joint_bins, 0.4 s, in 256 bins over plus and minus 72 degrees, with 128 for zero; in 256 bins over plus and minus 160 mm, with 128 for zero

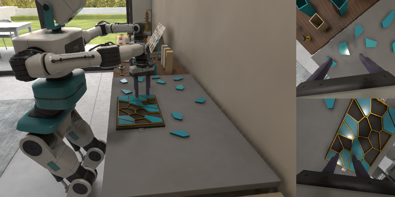R joints 96 -9 -99 68 -81 83 -45, 445 111 56, 0 0 -100, -86 -50 0, 55. L joints 111 81 -104 108 95 -95 99, 390 428 111, -1 0 -100, 95 -30 -1, 111. Torso joints 298. Base. Camera 573 -956 568, -8 89 -45, 100 9 0

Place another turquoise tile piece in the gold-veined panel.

139 155 131 158 134 132 131 110 115 132 122 126 120 145 137 146 128 128 128 128
